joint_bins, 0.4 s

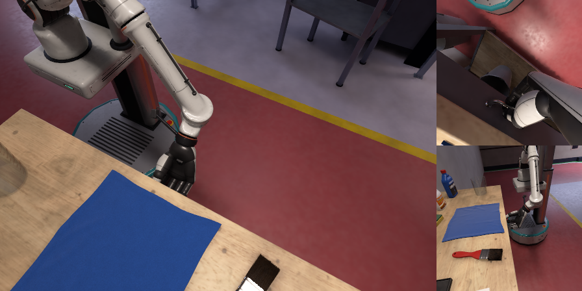R joints -83 55 84 -81 65 -69, 375 585 796, 100 0 -9, -9 0 -100, 0, tips 21 58 176, 29 71 177, 6 69 175, -18 71 173, -39 74 156. Torso joints 486. Camera 547 896 1543, -49 -25 -84, -48 88 1

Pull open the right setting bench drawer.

119 127 130 131 134 130 0 128 128 128 128 128 128 128 128 128 129 125 127 128 128 128 128
